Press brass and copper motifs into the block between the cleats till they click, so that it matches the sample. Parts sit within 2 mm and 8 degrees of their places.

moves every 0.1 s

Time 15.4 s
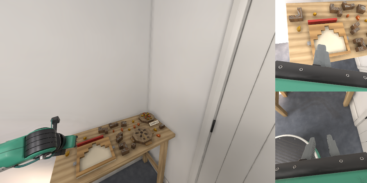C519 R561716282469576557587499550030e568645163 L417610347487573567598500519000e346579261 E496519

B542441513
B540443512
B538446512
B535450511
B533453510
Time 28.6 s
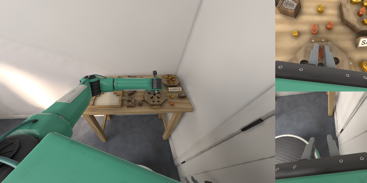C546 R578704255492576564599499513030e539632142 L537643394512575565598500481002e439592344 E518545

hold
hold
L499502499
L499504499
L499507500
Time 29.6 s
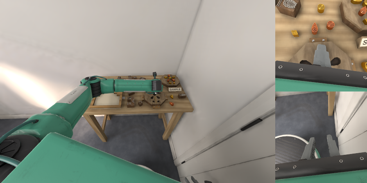C545 R578705256493576565599499513030e540633144 L537645396513574567598500481000e439594345 E518545

hold
hold
L500514499
L500511499
L500505499
L500498500497501500510
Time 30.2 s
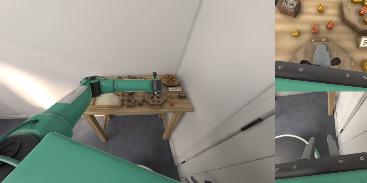C545 R578704256493576564599499513030e539633143 L537645395512574566598500481000e439594344 E518545

L498490504498501500508
L495484509499502500523
L492487515500503500500
L490495520500504500526
L490504522500504500500
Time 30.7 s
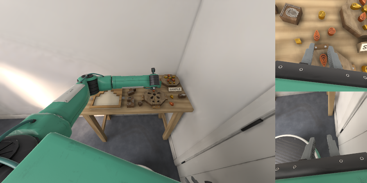C546 R578704255492576564599499513030e539632142 L534641399514575564598500478034e436591344 E518545

L492508520500504499506e494498500
L496509513500503499500
L499505507500502500500
hold
L500500500
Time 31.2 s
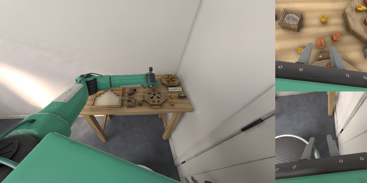C546 R578704255493576564599499513030e539632142 L532645407518575563596500473044e434590344 E518545

hold
hold
hold
L501501501500500500493
L501505504500500500488
L502510507
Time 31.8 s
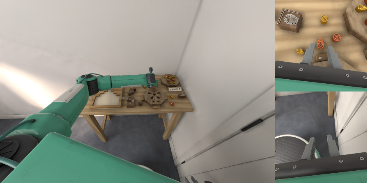C546 R578704255492576564599499513030e539633142 L532646408518576563596500473032e435591344 E518545

L502513510
L503513511
L503511509
L502508506
L501505504
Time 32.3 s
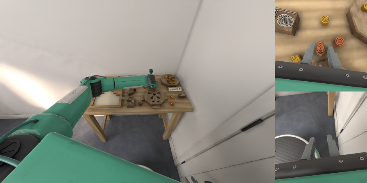C546 R578704255492576564599499513030e539632142 L533652413518576563596500473032e439594344 E518545

hold
L500499500
hold
L500499499501500500483
L500499499
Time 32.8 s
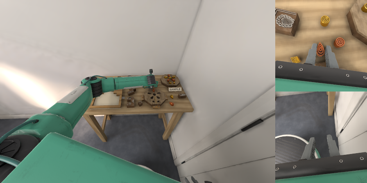C546 R578704255492576564599499513030e539632142 L534653414518575563596500473022e440594343 E518545

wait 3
L500499499500500500495
hold
hold
L500495499
L499490499
L499482498
L499477494500501500500
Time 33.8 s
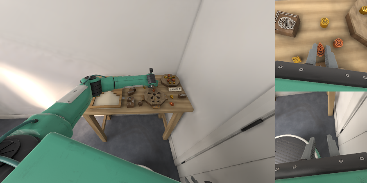C546 R578704255492576564599499513030e539632142 L534649413518575564596500473020e439593344 E518545

L497473485500504500500
L495472475500507500500
L494477463500511500500e471488500
L493484454499514500500e467490498
L491493449499516500500e466495495
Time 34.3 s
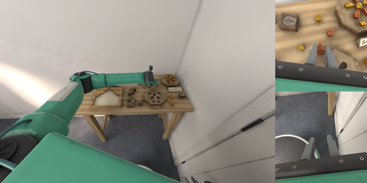C546 R578704255492576564599499513030e539633142 L532638402526575561592500461020e427587344 E518545

L492498447499517500500e467499493
L493503449500517500500e470501492
L493506454500516500500e474502492
L495507463499515500500e479502493
L496507471499513500500e484502494
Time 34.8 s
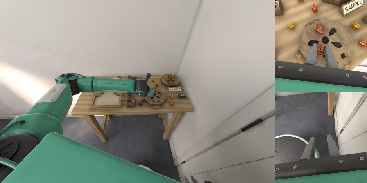C546 R578704255492576564599499513030e539633142 L528639376543575550576500435020e412587341 E518545

L498505480500509500500e489501496
L498503487500506500500e493499498
L499500493
L500499497
hold
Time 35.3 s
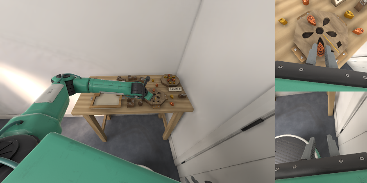C546 R578704255493576564599499513030e539633142 L527640370548575545569500427020e409587340 E518545

hold
hold
L502499501
L505499504
L509499508
L511500509
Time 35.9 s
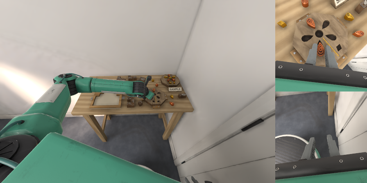C546 R578704255493576564599499513030e539632142 L530640372548575545569500428020e411587340 E518545

L510503508501500500500
L507505506
L503506503
L501507500
L500507499
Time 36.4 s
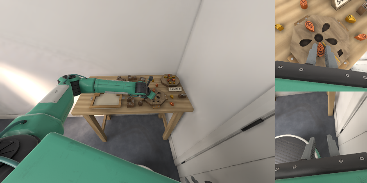C546 R578704255493576564599499513030e539632142 L532643375548575546569500428020e414589341 E518545

L500506499
L500504499
L500503499
L500503499
hold
hold
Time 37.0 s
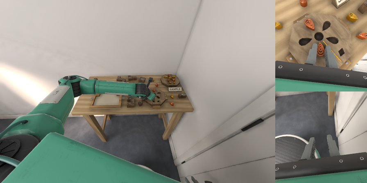C546 R578704255493576564599499513030e539633142 L532646375548575546569500428020e415590340 E518545

L500500499500501500510
L500500499500501500508
hold
hold
L500496499
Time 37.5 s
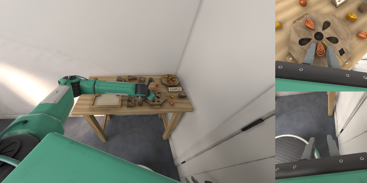C546 R578704255493576564599499513030e539632142 L532646374548575545568500427028e414590340 E518545

L500494499
L500491500e500493502
L501491501e500493502
L501492501e502494502
hold
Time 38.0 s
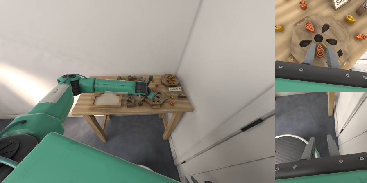C546 R578704255493576564599499513030e539633142 L532643375548575545568500427028e414588341 E518545

hold
hold
L500499499500500500472
hold
hold
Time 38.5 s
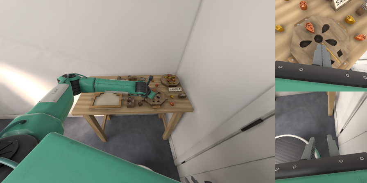C546 R578704255493576564599499513030e539633142 L532643375548575545568500427000e415588341 E518545

hold
L500500500
L500503500
L500506499
L500508498
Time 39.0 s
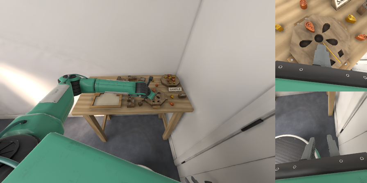C546 R578704255493576564599499513030e539633142 L532644375548575545568500427000e415589341 E518545

L500509499
L500512499
L500515499
L500516499
L500516499
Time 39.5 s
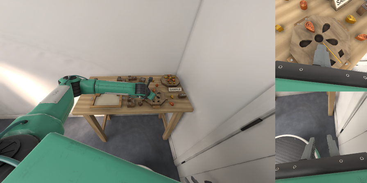C545 R578705256493576564599499513030e540633144 L533645376549573547568501427000e415590342 E518545

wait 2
L500514499
L500510499
L500503499
L499496500498500501510
L496487505499502501506
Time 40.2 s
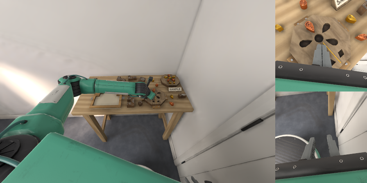C546 R578704255492576564599499513030e539633143 L532644375548575546568500427010e414589341 E518545

L492480512499505500500e490480502
L484480520499510500507
L478486528499513500514
L473493537500516500500
L470498542500518500508
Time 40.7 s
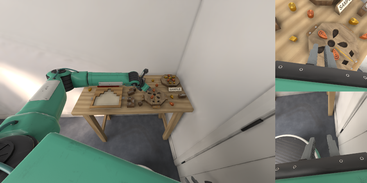C546 R578704255493576564599499513030e539633143 L524637388556575535554500416016e406579340 E518545

L469500542500519500500
L471502540500519500508
L479505534500519500500
L488509526500519501505
L499511515500518500500
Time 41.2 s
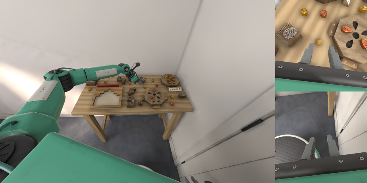C546 R578704255493576564599499513030e540633142 L511640407564576515523500403037e407581340 E518545

L505512507500514500500
L507509501500510500500
L506506499501506500500
L503503498501503500500
hold
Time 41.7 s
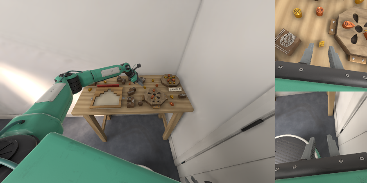C546 R578704255493576564599499513030e539632142 L513644409565575505507500400037e413586341 E518545

hold
L503501499500500501494
L505504499500500501490
L509509499
L511513499500501500500
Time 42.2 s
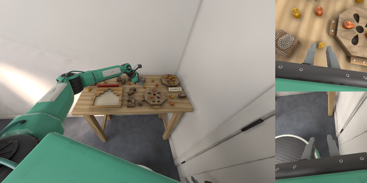C546 R578704255493576564599499513030e539633142 L515647409565576504507500400027e415587342 E518545

L513513498
L512511499
L508508499
L505505499
hold
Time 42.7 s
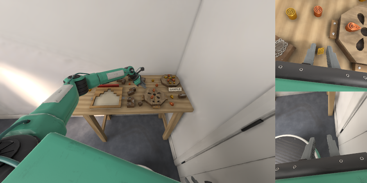C546 R578704255493576564599499513030e539632142 L520652409565576503506499400027e421590342 E518545

hold
L500499499500500500483
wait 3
L500499499500500500496
hold
hold
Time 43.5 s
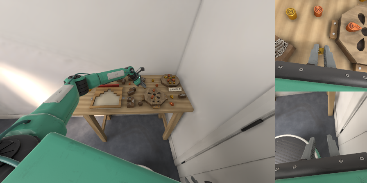C546 R578704255493576564599499513030e539632142 L520653409565576503506499400014e421590342 E518545

L501494499
L501488498
L500480496
L500475492
L502472483
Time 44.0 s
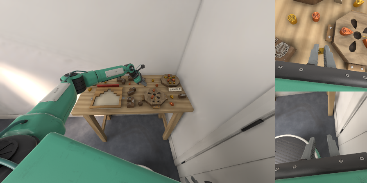C546 R578704255493576564599499513030e539632142 L520644407565576504506499400014e419587342 E518545

L505473473
L507478461
L508485452
L509493447e482489496
L509497448500501500500
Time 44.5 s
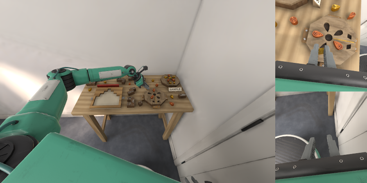C546 R578704255493576564599499513030e539632142 L524637388565576504506500400014e408580341 E518545

L508502451
L508505455
L506507462
L505505470
L504504479
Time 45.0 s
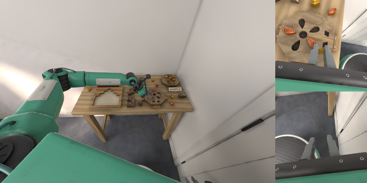C546 R578704255493576564599499513030e539633142 L527639366565576503505500400014e404579340 E518545

L503503486
L501501493
hold
hold
hold
L503499499
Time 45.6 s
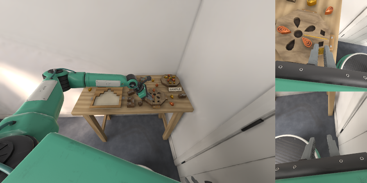C546 R578704255493576564599499513030e539633142 L528640364565576503505500400014e404579339 E518545

L507500499
L512501499
L515501500
L514503500
L510505499e511500504
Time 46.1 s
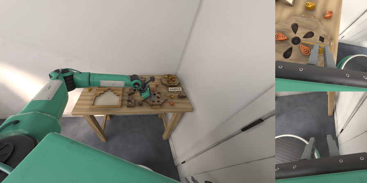C546 R578704255493576564599499513030e539633142 L534641364565576503505500400014e409581341 E518545

L505507499
L501507499
L500507499
L500506499
L500504499500501500500
